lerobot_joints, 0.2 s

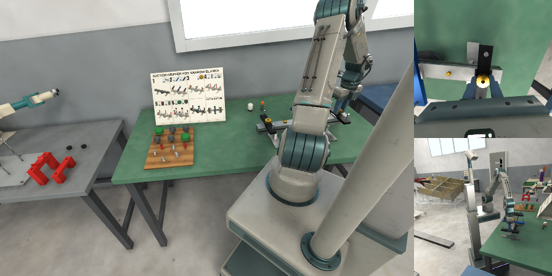R joints 73 36 -24 100 19 48 -73, 58 -522 919, 0 -1 -100, -53 -85 0, 27. Torso joints 514. Base. Camera -33 451 1451, 56 -54 -63, -74 -66 -9
{"j1.pos": 72.6, "j2.pos": 36.0, "j3.pos": -24.0, "j4.pos": 100.2, "j5.pos": 19.1, "j6.pos": 47.5, "j7.pos": -73.3, "grip.pos": 25, "t1.pos": 513.5, "forward.pos": 0.0, "left.pos": 0.0, "turn_left.pos": 0.0}

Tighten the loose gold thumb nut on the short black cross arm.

{"j1.pos": 68.1, "j2.pos": 37.6, "j3.pos": -30.2, "j4.pos": 99.9, "j5.pos": 24.1, "j6.pos": 48.8, "j7.pos": -50.6, "grip.pos": 0, "t1.pos": 513.5, "forward.pos": 0.0, "left.pos": -0.1, "turn_left.pos": 0.0}
